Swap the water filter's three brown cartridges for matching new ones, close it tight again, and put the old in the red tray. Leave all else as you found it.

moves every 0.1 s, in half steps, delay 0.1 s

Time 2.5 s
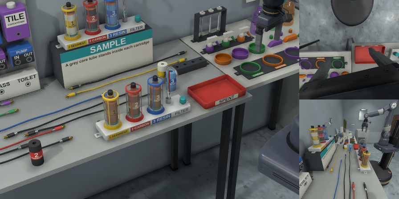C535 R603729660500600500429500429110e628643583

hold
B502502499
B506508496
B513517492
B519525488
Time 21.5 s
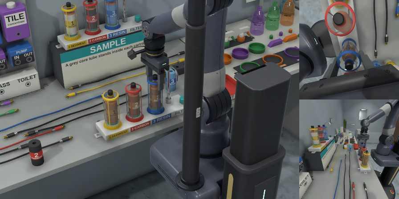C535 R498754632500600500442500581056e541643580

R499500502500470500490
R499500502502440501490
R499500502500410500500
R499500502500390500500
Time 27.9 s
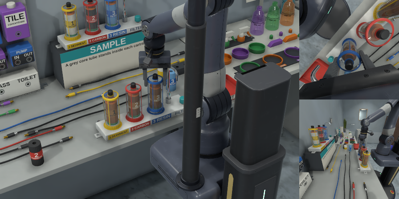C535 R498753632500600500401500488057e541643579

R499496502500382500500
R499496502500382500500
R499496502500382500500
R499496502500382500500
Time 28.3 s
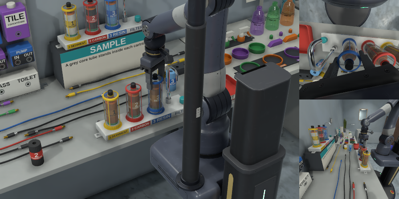C535 R498753632500600500448500415057e541643579

R497496501500382500500
R497496501500380500500
R497496501500382500500
R497496501501382498500
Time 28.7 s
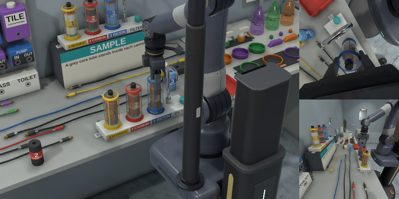C535 R498753632500600500533500406057e541643579

R498496499501382498500
R498496499501382498500
R498496499501382498500
R498496499501384498500
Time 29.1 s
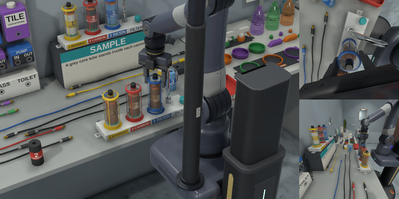C535 R498753632499600500594501466057e541643579

R500496500501400498500
R500496500501422498500
R500498500500456500500
hold
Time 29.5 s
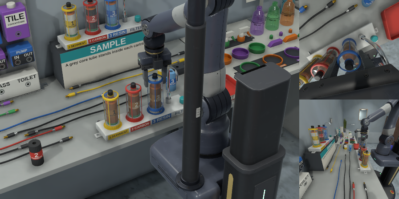C535 R498752632500600500592500539057e541642579

hold
R502484501
R502466501
R501446498
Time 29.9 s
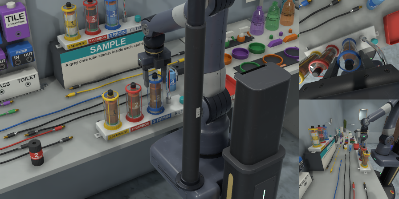C535 R498751632500600500590500544057e542643578

R501430498
R502408501
R500386500
R490380494500496500500
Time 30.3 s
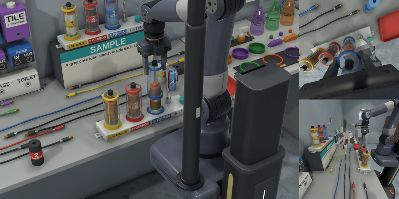C535 R498735632500600500590500544057e548643571

R475388484500492500500
R447416467500486500500
R420446450500478500500
R405478441498472499500
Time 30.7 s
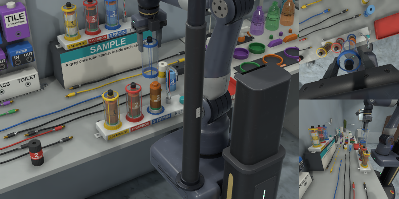C535 R492712628500600501587500549057e552644568

R398500437497472501500
R395512434499472502500
R396514433499470502500
R396512433499470502500
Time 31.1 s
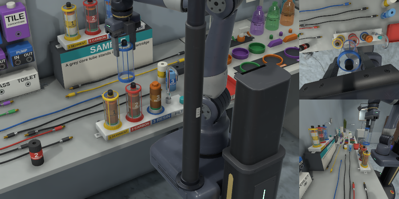C535 R470710614500600501575499566057e546643576

R395512434499470502500
R395518434499470502500
R398526437499472502500
R408548443499474502500
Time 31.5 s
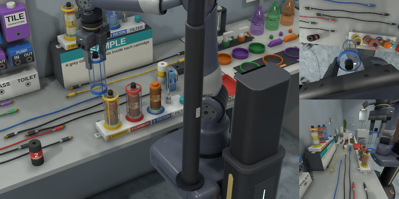C535 R447712599500600501558499582057e530643580

R424574452499478502500
R447600467499486502500
R475616484500492500500
R492620495
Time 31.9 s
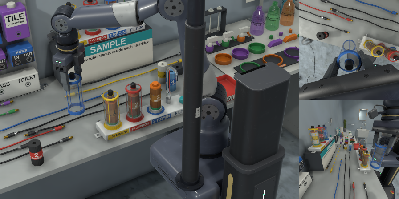C535 R431728589500600500544500590057e513647580

R498614499
R503586499
R503552499
R502522501
